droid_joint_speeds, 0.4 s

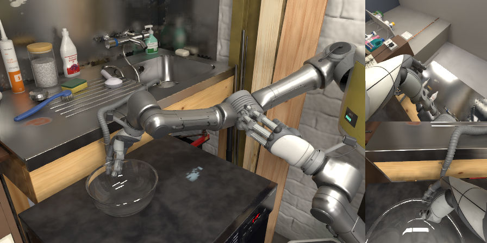R joints 71 -1 -17 42 8 -85 110, 864 -15 58, 26 50 -83, 37 -84 -39, 28, tips 15 29 134, 24 72 136, 6 73 135, -11 73 131. L joints 0 14 -4 139 -125 27 -130, 448 64 270, 31 -94 17, -84 -35 -42, 104, tips 9 10 133, 25 -112 135, 7 -113 135, -11 -113 131. Torso joints 665. Camera 705 744 628, -6 -88 -47, -100 7 0

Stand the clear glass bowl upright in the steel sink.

[-0.01, 0.00, 0.00, 0.01, 0.00, -0.01, 0.00, 0.80, 0.001, 0.013, 0.000, 0.000, -0.012, 0.000, 0.000, -0.006, -0.002, 0.000, -0.010, 0.000, 0.00, 0.00, 0.00, 0.00, 0.00, 0.00, 0.00, 0.00, 0.000, 0.000, 0.000, 0.000, 0.000, 0.000, 0.000, 0.000, 0.000, 0.000, 0.000, 0.000, 0.000]
